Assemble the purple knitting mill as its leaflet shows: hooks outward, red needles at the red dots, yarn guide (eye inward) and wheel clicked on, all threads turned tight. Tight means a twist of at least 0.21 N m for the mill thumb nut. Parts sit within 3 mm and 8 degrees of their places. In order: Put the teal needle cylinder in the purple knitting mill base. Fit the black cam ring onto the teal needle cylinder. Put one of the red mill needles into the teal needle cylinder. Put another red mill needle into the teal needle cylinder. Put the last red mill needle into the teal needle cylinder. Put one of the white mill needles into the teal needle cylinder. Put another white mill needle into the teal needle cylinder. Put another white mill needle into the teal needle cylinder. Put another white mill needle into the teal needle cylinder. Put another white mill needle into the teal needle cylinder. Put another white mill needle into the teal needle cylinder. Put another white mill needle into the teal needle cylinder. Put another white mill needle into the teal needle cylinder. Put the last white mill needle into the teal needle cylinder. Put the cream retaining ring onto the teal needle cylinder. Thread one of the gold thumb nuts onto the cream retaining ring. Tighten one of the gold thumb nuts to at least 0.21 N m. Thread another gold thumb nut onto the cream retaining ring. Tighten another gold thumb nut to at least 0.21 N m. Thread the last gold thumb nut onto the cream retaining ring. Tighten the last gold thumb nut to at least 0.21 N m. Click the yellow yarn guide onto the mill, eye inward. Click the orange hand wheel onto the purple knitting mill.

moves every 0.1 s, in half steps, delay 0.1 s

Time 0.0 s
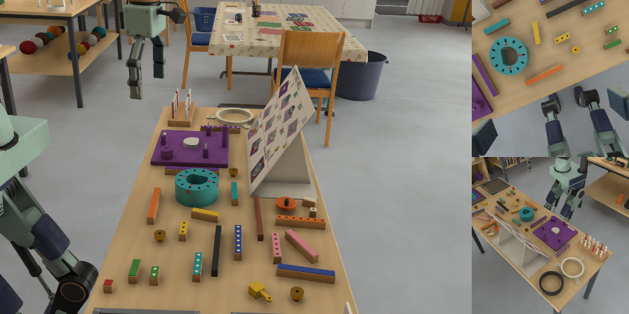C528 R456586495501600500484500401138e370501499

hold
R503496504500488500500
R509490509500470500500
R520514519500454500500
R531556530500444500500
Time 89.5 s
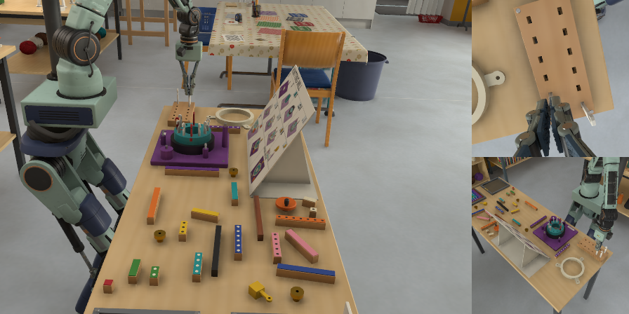C528 R462645672500600501400500498004e419514626

R514436449500440500500
R522450422500428500500
R526468404500426500500
R529478395498426502500
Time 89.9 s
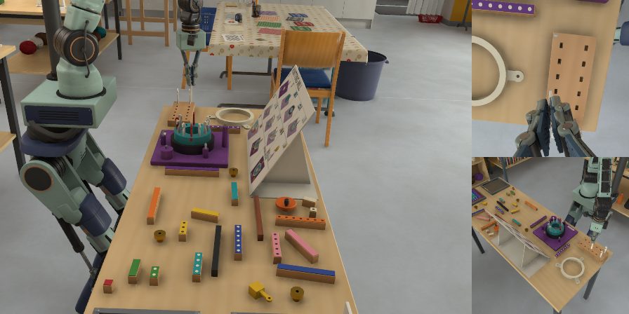C528 R467634656501600501413502450004e415507612

R529482395498428502500
R529482393498426500500
R529482395498428500500
R531482393498428500500
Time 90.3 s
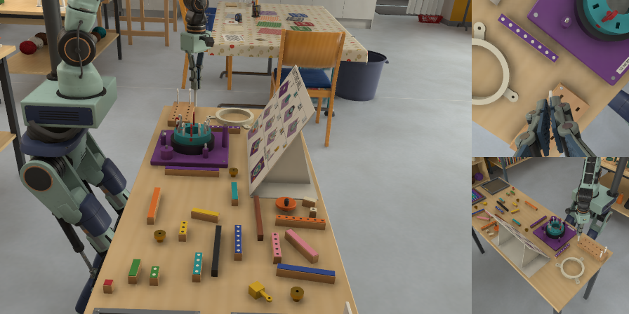C528 R474630631501600501457501410004e413504601

R531482393498426500500
R529482393498426500500
R529486397498428500500
R530494399498424500500
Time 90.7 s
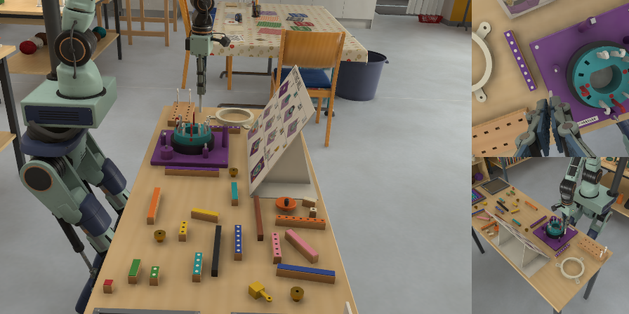C528 R480626607501600501511501401004e411503594

R527506409498422500500
R517520440498438500500
R508528469498456500500
R503520490498476500500
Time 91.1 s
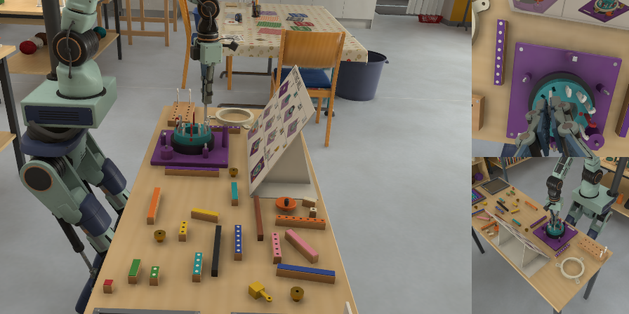C528 R484631596500600500550500413004e416505590

R500508498
hold
hold
R502502502
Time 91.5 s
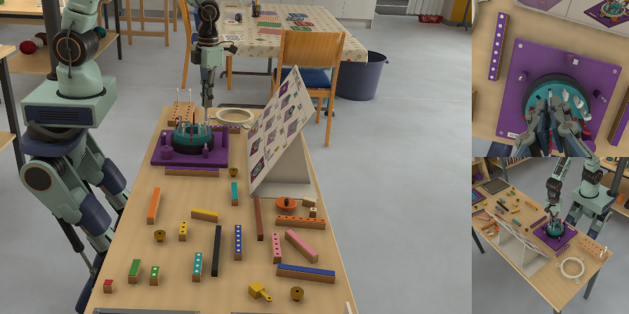C528 R484631596501600500551500414004e416505589

hold
R502504502
R500506502
R500510500
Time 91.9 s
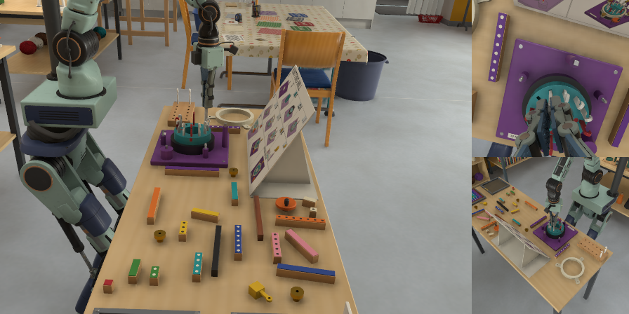C528 R484632596500600500551500414004e417505590

R500516500
R500530500
R500540500
R500544500
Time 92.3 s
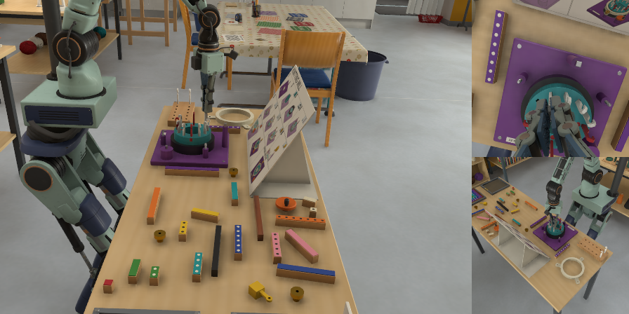C528 R484639596500600500550500414004e421507589

R500540500
R500524500
R500508500
hold
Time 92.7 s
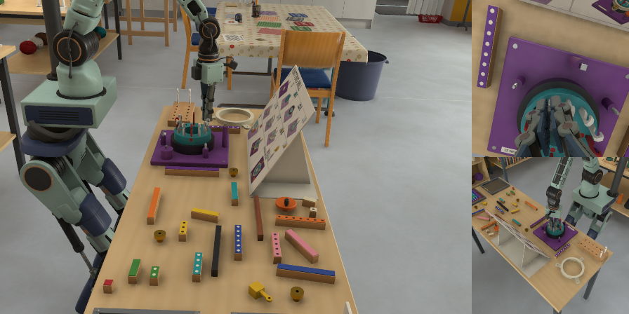C528 R484643596501600500551500414004e425509589

hold
R500500500500500500510
R500500500500500500504
hold
hold
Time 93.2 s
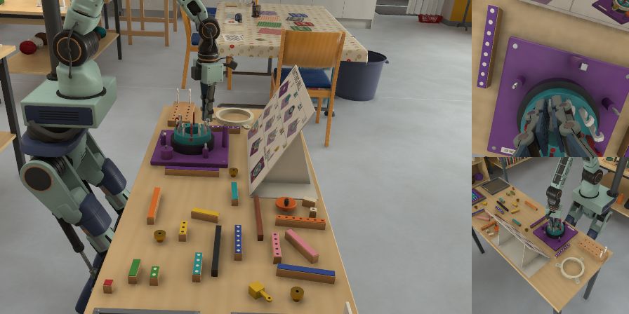C528 R484643596501600500551500414010e425509589

R500486500
R500464500
R494448517500490500510
R488446547500474500500
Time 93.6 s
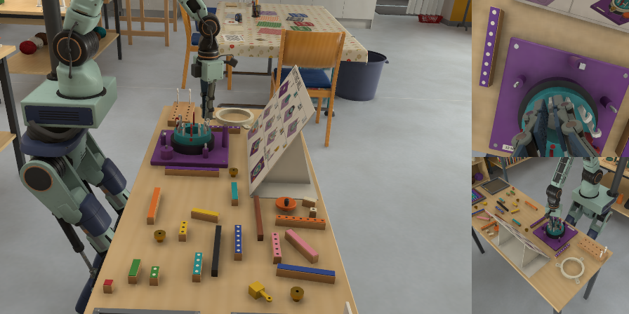C528 R484638596501600500551500414010e420507590

R480460578500464500500
R476486596500464500500
R473504604500466500500
R473510608500466500500
